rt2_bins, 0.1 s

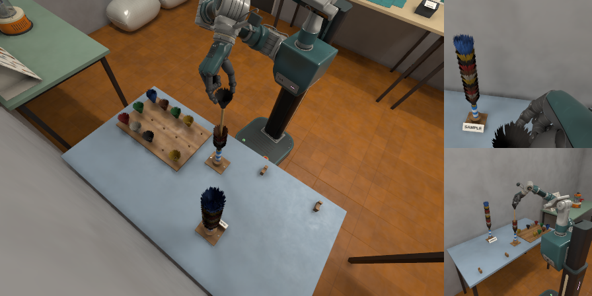R 579 36 445, 0 46 -89, 100 -9 -4, 33, tips 15 12 124, 15 77 125, 6 44 69, -10 41 62, -21 39 56. Base. Camera 904 331 898, -38 -32 -87, -72 69 6

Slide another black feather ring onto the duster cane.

0 129 128 127 128 128 128 207 128 128 128 128 128 128 128 128 128 128 128 128 128 128 128 128 128 128
